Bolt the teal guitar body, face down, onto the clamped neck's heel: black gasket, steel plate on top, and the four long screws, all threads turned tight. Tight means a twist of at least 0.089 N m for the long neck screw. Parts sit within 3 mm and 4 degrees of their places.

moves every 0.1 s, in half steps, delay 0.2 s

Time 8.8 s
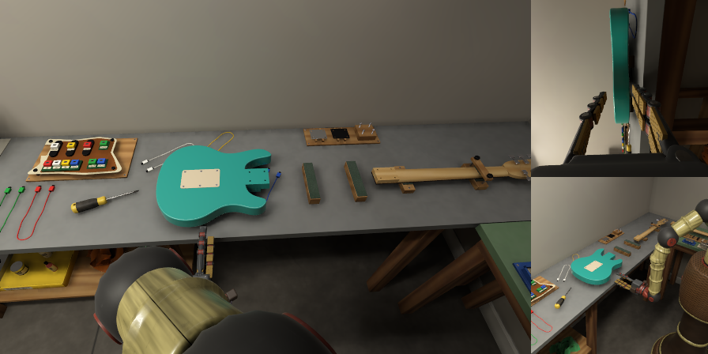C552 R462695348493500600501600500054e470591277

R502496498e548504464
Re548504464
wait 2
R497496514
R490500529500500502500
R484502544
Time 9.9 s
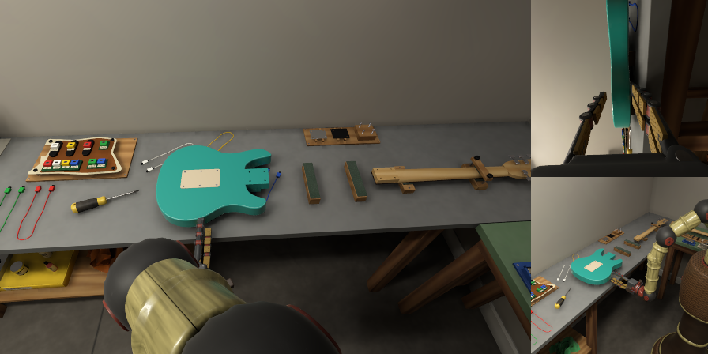C552 R459696357493500600500600500054e471592281

R497498558500500500500
R499498561
R497498558
R499498549
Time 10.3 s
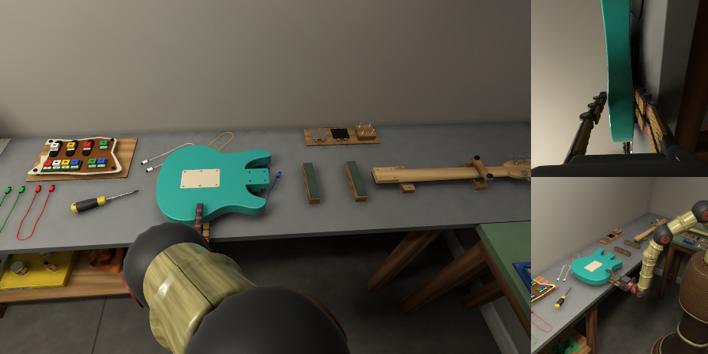C552 R457696370493500600499600500053e474593287

R500498535
R501498516
R501498504502500500460
R502498498502500500460
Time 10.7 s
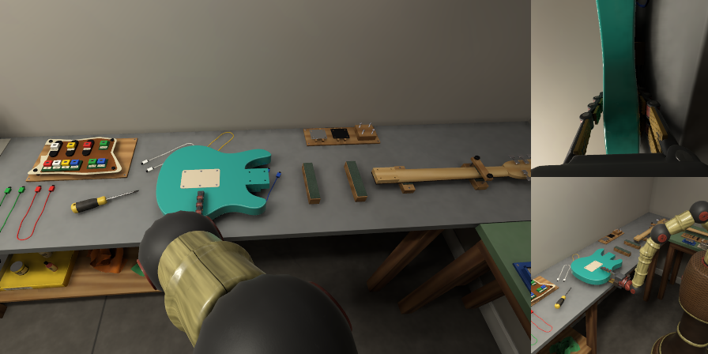C552 R456696381493501600499600499053e477594292

R502498498502500500460
hold
R503494496502500500460
R503494496500500502490
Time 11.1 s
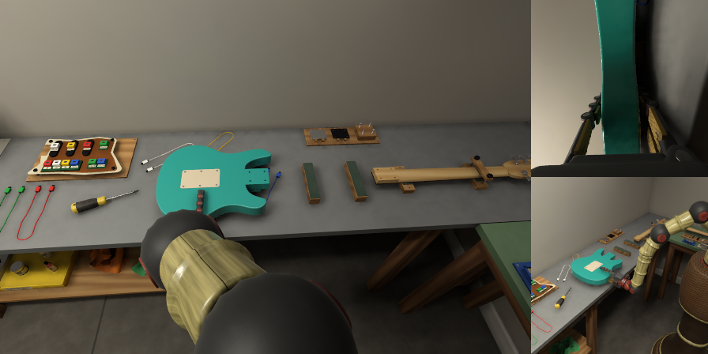C552 R456696381493501600500600499050e477594292

R503494496500500502490
R503494496500500500490
hold
hold
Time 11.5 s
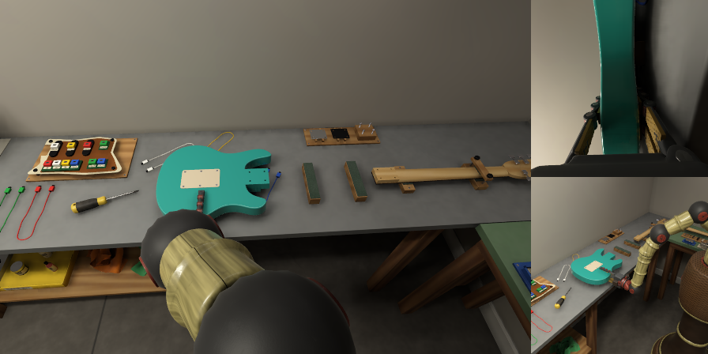C552 R456696382493500600499600500044e477594292

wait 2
R503490496
R503486496
R503476496
R500462498502500500500
